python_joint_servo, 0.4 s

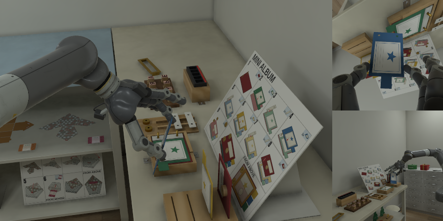R joints 58 58 105 120 -115 79 -20, 641 105 179, 65 6 -75, 22 94 27, 90, tips 0 -60 176, 30 99 173, 0 53 178, -30 102 173. Torso joints 653. Base. Camera 662 -726 746, -1 86 -52, 100 0 -3
arm.servo_j([1.019, 1.012, 1.838, 2.093, -2.015, 1.385, -0.345])
arm.gripper.move(0.090)
arm.move_thumb(0.000, -0.060, 0.176)
arm.move_index(0.030, 0.099, 0.173)
arm.move_middle(0.000, 0.053, 0.178)
arm.move_ring(-0.030, 0.102, 0.173)
torso.move(0.653)
base.move(0.000, 0.000, 0.000)

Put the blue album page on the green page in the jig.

arm.servo_j([0.859, 1.054, 1.778, 1.843, -1.809, 1.545, -0.276])
arm.gripper.move(0.075)
arm.move_thumb(0.000, -0.054, 0.176)
arm.move_index(0.030, 0.100, 0.173)
arm.move_middle(0.000, 0.046, 0.178)
arm.move_ring(-0.030, 0.100, 0.174)
